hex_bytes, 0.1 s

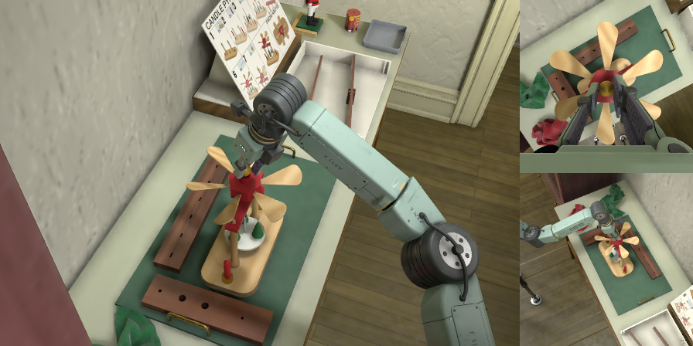R -5 833 758, -22 94 25, 76 1 65, 23. Base. Camera 1910, 2 75 66, 100 -3 0

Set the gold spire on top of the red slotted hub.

8088077DA8117FB804FDD800800800
